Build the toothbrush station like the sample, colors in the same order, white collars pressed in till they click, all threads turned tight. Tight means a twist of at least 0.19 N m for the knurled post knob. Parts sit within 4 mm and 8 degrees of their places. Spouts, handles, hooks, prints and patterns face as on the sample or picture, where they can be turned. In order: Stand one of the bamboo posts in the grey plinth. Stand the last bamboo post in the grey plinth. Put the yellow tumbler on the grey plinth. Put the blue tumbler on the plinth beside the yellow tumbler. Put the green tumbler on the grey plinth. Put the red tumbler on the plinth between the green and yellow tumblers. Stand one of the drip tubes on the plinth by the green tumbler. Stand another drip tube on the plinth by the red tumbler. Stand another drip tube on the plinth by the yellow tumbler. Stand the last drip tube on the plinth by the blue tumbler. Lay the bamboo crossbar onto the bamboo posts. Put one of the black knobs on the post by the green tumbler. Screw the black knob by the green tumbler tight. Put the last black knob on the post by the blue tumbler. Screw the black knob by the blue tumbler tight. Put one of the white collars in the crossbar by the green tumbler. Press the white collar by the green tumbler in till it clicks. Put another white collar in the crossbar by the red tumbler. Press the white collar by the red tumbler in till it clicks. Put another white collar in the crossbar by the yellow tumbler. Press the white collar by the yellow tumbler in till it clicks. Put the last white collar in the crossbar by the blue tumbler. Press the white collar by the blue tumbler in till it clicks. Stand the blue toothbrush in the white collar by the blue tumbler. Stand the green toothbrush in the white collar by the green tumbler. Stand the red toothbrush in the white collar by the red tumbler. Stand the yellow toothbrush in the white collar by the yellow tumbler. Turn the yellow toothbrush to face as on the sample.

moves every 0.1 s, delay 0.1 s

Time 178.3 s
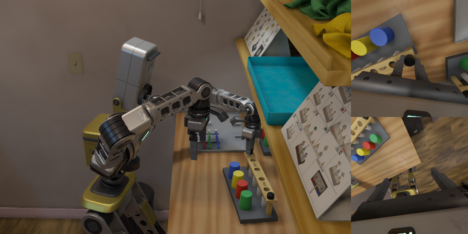C527 R518681538500600500471500404110e458644503 L583747639500600500568500573027e535699693

L501502500500553500500
L500502500500553499500
L500502500500554499500
L500502500500554499500
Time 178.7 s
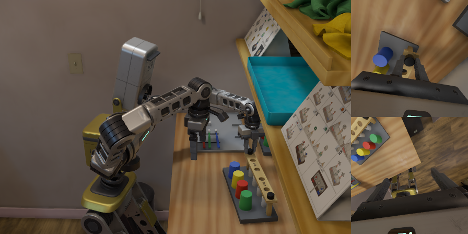C527 R518681538500600500471500404110e458644503 L583747639500600500600500505027e535700693

L500502500500554500500e499498501
L500501500500554500500
L500501500500554500500
L500501500500553500500
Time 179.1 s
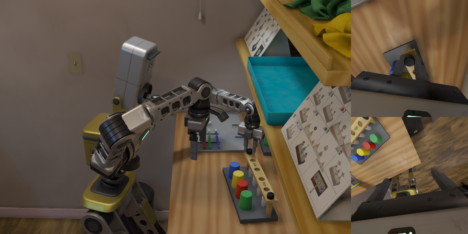C527 R518681538500600500471500404110e458644503 L583747639500600499574499433027e534699693

L500501499500553500500
L500501499500553500500
L500501500500553500500
L500501500499553500500
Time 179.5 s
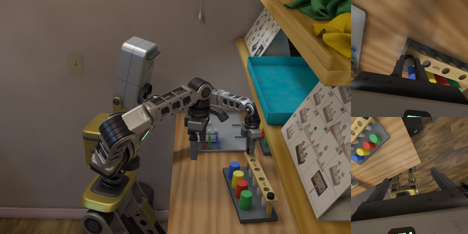C527 R518681538500600500471500404110e458644503 L583747639500600500506500400027e535700693

L500501500499552500500
Re500501500 L499501500500547500500e500497501
L499501499500539500500
L499501500500523500500
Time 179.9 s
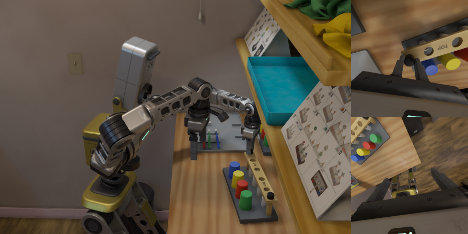C527 R518681538500600500471500404110e458644503 L583747639500600499442500419027e534699693

hold
hold
L500501500
L500501500499498501510
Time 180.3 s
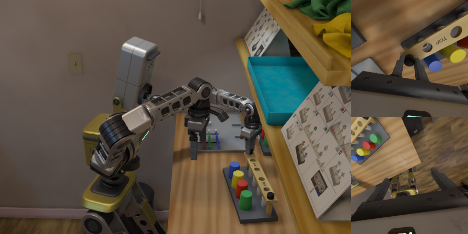C527 R518681538500600500471500404110e458644503 L583747639500600499436500423030e534699693

L500501500499488501500
L500500500500475500500
L500500500500461500500
L500500500500452500500
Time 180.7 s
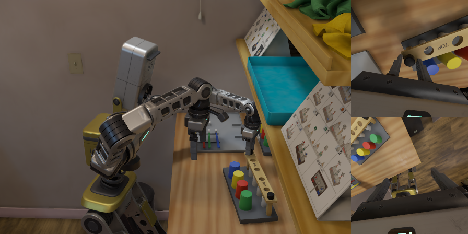C527 R518681538500600500471500404110e458644503 L583748639500600499466499406037e534700693

L500500500500447501500
L500499500500446501500
L500499500500446500500
L500500500500446500500e499498500
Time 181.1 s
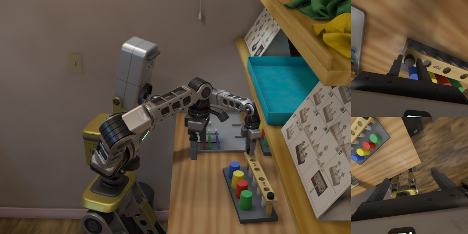C527 R518681538500600500471500404110e458644503 L583748639500600499542499409037e534700693

L500500500500446500500
L501500500500446500500
L500500500500446500500
L500500500500445500500
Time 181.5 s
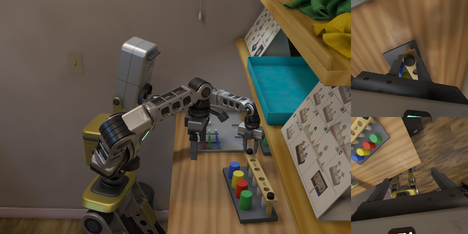C527 R518681538500600500471500404110e458644503 L583748639501600500594499466037e535700693

L500500500500446500500
L500500500499446501500e499498500
L500500500499446500500
L500500500500446500500
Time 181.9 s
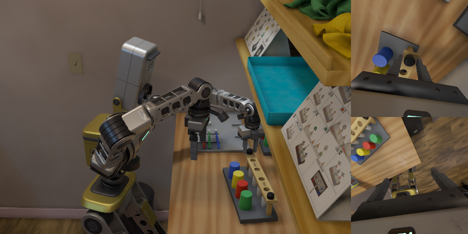C527 R518681538500600500471500404110e458644503 L583748639500600499590500543037e534699693

L500500500500446501500
L500500500500446501500
L500500500500446500500
L500500500500446500500e500498500
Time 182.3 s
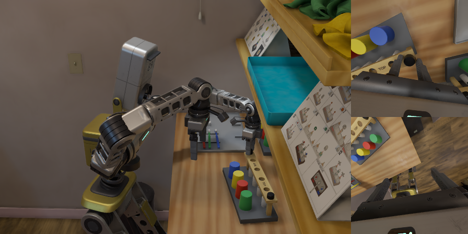C527 R518681538500600500471500404110e458644503 L583748639500600500533500594037e535700692

L500500500500445501500
L500500500500445501500
L499501500500446500500
L500500500500446500500
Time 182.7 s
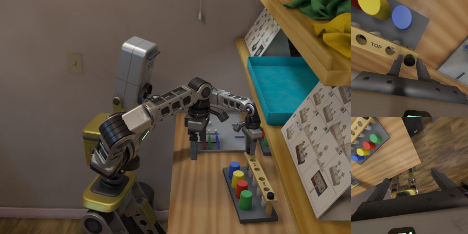C527 R518681538500600500471500404110e458644503 L583748639500600500455500589037e535700693

L500499500500446501500
Re500501500 L500499500500447501500e500497500
L500500500500452500500
L500500500500461500500
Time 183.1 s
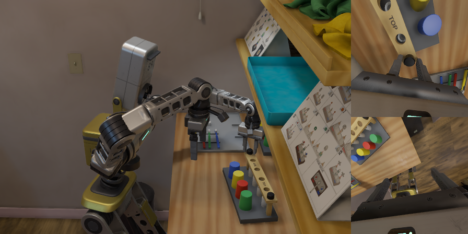C527 R518681538500600500471500404110e458644503 L583747639500600499406500534037e535699693

L500500500500477500500
hold
hold
hold
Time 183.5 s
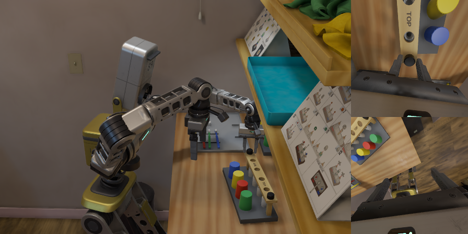C527 R518681538500600500471500404110e458644503 L583747639500600499401500514037e534699693

L500500500500512500487
L500500500500526500500
L500500500500540500500
L500501500500549500500
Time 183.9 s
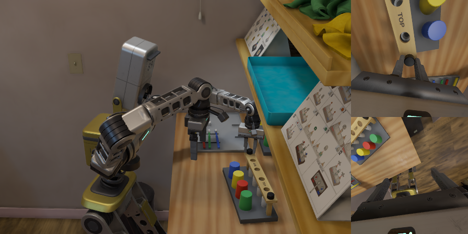C527 R518681538500600500471500404110e458644503 L583747639500600499412500547027e535699693

L500501500500553500500
L500500500500554500500
L500501500500554500500
L500501500500554499500e499497500
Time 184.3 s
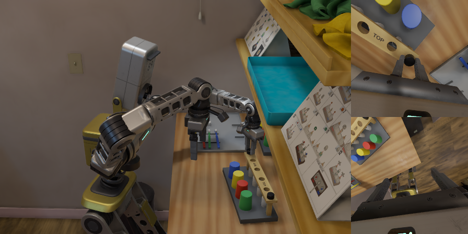C527 R518681538500600500471500404110e458644503 L583748639500600500470500595027e535700692

L500501500500554499500
L500501500500554500500
L500501500500554500500
L500501500500554500500
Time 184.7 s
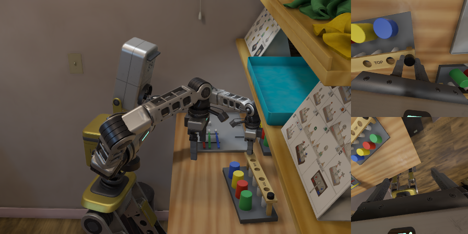C527 R518681538500600500471500404110e458645503 L583748639500600500547500588027e535699692

L500501500500555500500
L500501500500555500500
L500501500500554500500
L500501500500554500500
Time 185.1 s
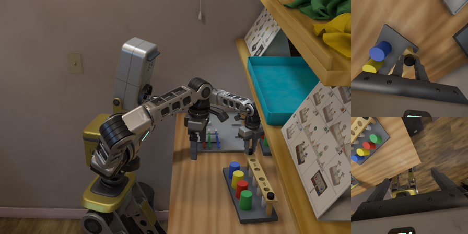C527 R518681538500600500471500404110e458645503 L583748639501600500596499528027e535700692

L500501500500554500500e499498501
L500501500500554500500
L500501500500554500500
L500501500500555500500
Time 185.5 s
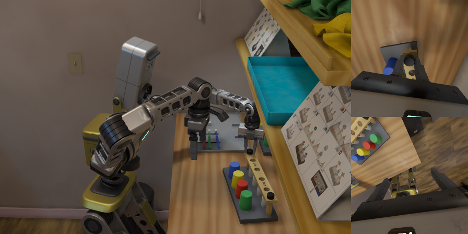C527 R518681538500600500471500404110e458644503 L583748639501600499587499452027e535700693

L500501500500555500500
L500501500500554500500
L500501500500554500500
L500501500500554500500
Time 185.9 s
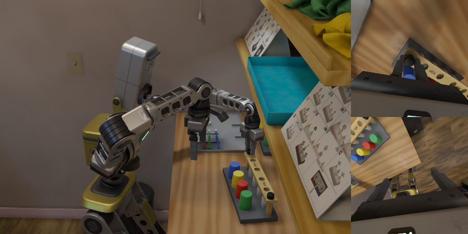C527 R518681538500600500471500404110e458644503 L583748639501600499526499404027e534700693

Re499500500 L500501500500554500500e500497500
L500501500500553500500
L500501500500548500500
L500501500500539500500
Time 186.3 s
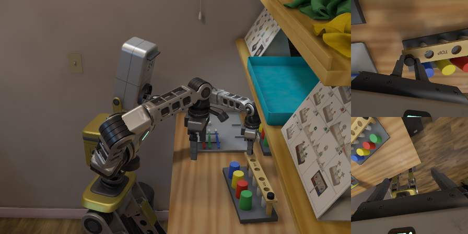C527 R518681538500600500471500404110e458644503 L583748639500600499453499412027e534700693

L500501500500523500500
L500501500500509500500
hold
hold
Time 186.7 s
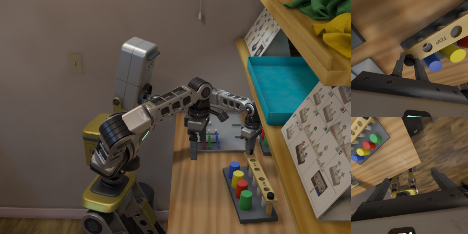C527 R518681538500600500471500404110e458644503 L583748639500600499436499423027e535700693

L500501500500487500510
L500501500500474500500
L500500500500460500500
L500499500500451500500
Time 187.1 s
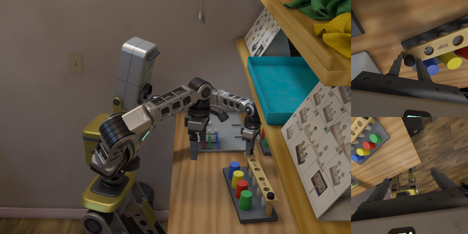C527 R518681538500600500471500404110e458644503 L583748639500600499465499406037e534700693

L500500500500447500500
L500500500500446501500e499498500
L500499500500445501500
L500499500500445500500
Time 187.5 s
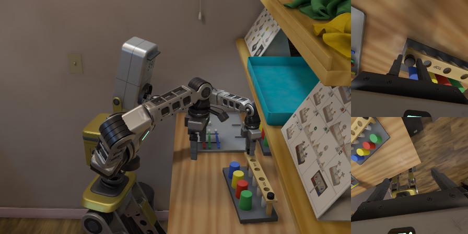C527 R518681538500600500471500404110e458644503 L583748639500600499542499409037e535699693

L500501500500446500500
L500500500500446500500
L500500500500446500500
Re500501500 L500500500500446500500e500497500
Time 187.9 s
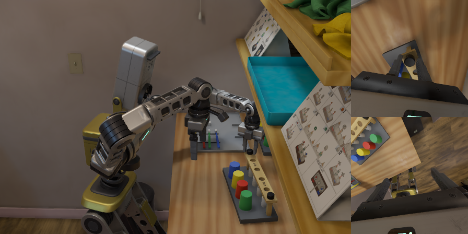C527 R518681538500600500471500404110e458644503 L583748639500600500594499466037e535700693

L500500500500446500500
L500499500500445500500
L500500500499445500500
L500500500499446500500
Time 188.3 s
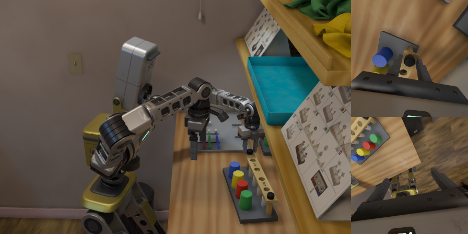C527 R518681538500600500471500404110e458644503 L583748639501600500590500544037e535700693

L500500500500446501500
L500500500500446501500
L500500500500446501500
L500500500500445500500e500496499
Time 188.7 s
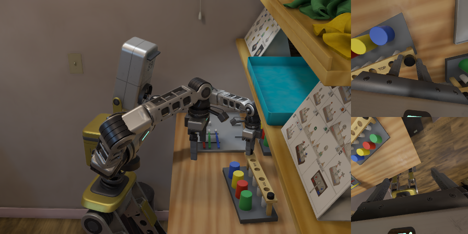C527 R518681538500600500471500404110e458644503 L583748639500600500532500595037e535700692

L500500500500445500500
L500500500500446500500
L500500500500446501500
L500500500500446501500
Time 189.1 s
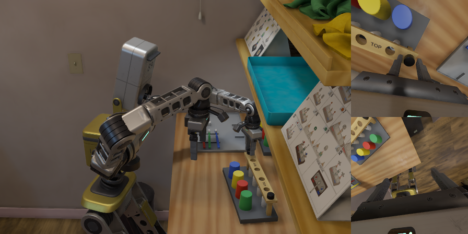C527 R518681538500600500471500404110e458644503 L583748639500600500455500589037e535699692

L500500500500446500500
L500500500500447500500
L500500500500452500500
L500500500500460501500
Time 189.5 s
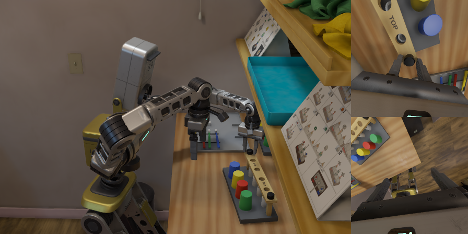C527 R518681538500600500471500404110e458644503 L583748639500600499404500527037e535700693

L500500500500477501500
L500500500500492500500
hold
L500500500500500500500
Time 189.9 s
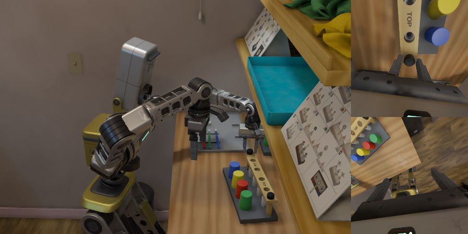C527 R518681538500600500471500404110e458644503 L583748639500600499401500513037e535700693

L500500500500502500487
L500500500500512500500
L499500500500525500500
L500500500500539500500e500498500
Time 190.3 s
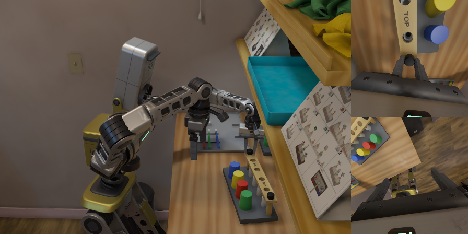C527 R518681538500600500471500404110e458644503 L583748639500600499405500531027e535700693

L500500500500549500497
L500500500500553500497
L499500500500554499497
L500500500500555499497
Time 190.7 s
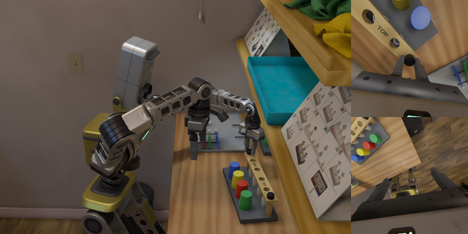C527 R518681538500600500471500404110e458644503 L583748639500600500451500587027e535700693

L500500500500555500497
L500501500500554500497
Re500501500 L500501500500554500497e500497501
L500500500500554500500
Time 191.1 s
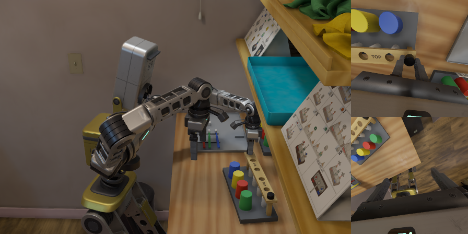C527 R518681538500600500471500404110e458644503 L583748639500600500528500596027e535699692

L500501500500554500497
L500501500500555500497
L500501500500555500497
L500501500500554500497
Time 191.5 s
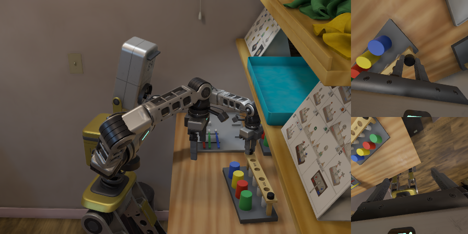C527 R518681538500600500471500404110e458644503 L583748639500600500588500547027e535700692

L500501500499554500497
L500501500499554500497
L500501500500554500500
Re500500501 L500501500500555499500e499497501
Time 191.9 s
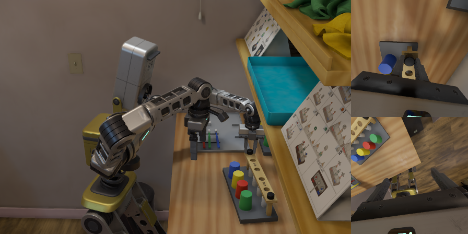C527 R518681538500600500471500404110e458644503 L583748639500600500596500470027e535700693

L500501500500555499500
L500501500500554500500
L500501500500554500497
L500501500500554500497
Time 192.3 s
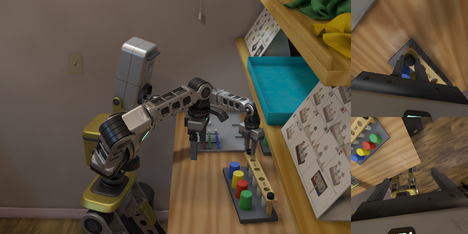C527 R518681538500600500471500404110e458644503 L583748639500600499546499411027e534700693

L500501500500555500497
L500501500500555500497
L500501500500553500497
L500501500500547500497
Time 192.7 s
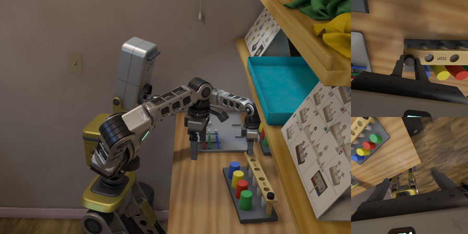C527 R518681538500600500471500404110e458644503 L583748639500600499469499405027e535700693

L500501500500539500500
L500501500500524500500
hold
hold
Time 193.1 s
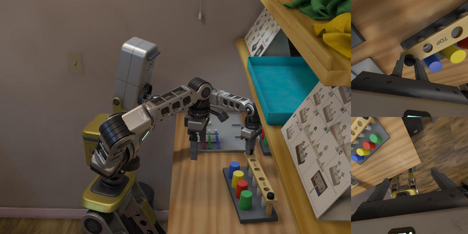C527 R518681538500600500471500404110e458644503 L583748639500600499436499423027e535700693

hold
L500501500500488500510e499498501
L500501500500474500500
L500500500500460500500
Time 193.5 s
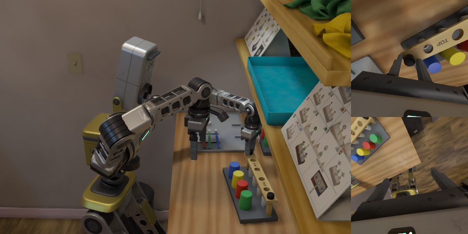C527 R518681538500600500471500404110e458644503 L583748639500600499457499410037e534700693

L500499500500451500500
L500499500500446500500
Re500501500 L500500500500446500500e500497500
L500500500499446501500
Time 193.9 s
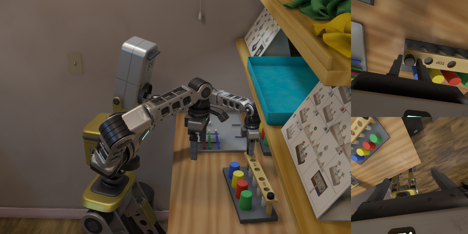C527 R518681538500600500471500404110e458644503 L583748639500600500523499403037e534700693

L500499500499446500500
L500500500500445500500
L500501500500445501500
L500500500500446501500
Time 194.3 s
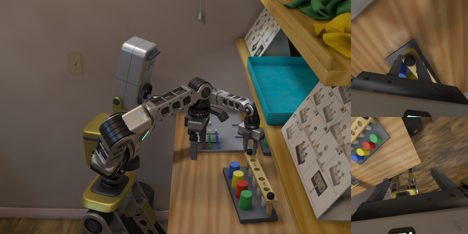C527 R518681538500600500471500404110e458644503 L583748639500600499586499449037e534700693

L500500500500446500500
L500500500500446500500
Re500501500 L500500500500446500500e500497500
L500500500500446500500
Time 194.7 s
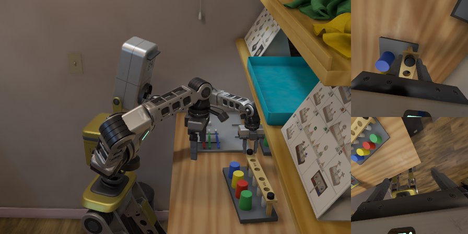C527 R518681538500600500471500404110e458644503 L583748639500600500597500525037e535700693

L500499500500446500500
L500500500500446501500
L500500500500445501500
L500500500500445500500
